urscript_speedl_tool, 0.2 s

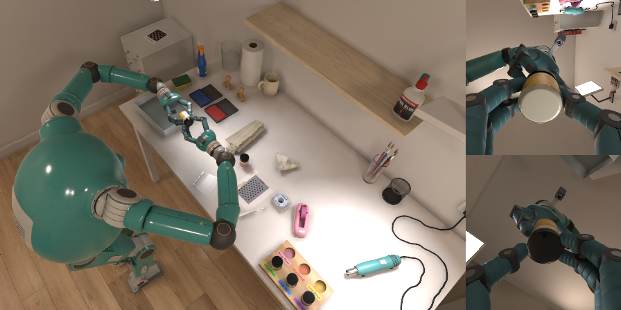R -146 1044 870, -63 1 78, -57 68 -46, 33, tips 0 -25 144, 12 26 146, -12 24 146. L -167 1044 900, 62 0 -78, 77 -13 62, 28, tips 0 22 144, 12 -25 146, -12 -22 146. Base. Camera 1305, 2 82 57, 100 -3 0

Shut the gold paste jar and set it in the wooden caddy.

speedl(in_tool([0.003, -0.006, 0.001, -0.02, 0.02, 1.77]), a=5) # right
rq_move(219) # right
set_thumb([0.000, 0.000, 0.000]) # right
set_index([0.000, 0.000, 0.000]) # right
set_middle([0.000, 0.000, 0.000]) # right
speedl(in_tool([-0.005, 0.002, 0.002, 0.01, 0.00, 1.78]), a=5) # left
rq_move(227) # left
set_thumb([0.000, 0.000, 0.000]) # left
set_index([0.000, 0.000, 0.000]) # left
set_middle([0.000, 0.000, 0.000]) # left
set_base([0.000, 0.000, 0.00])
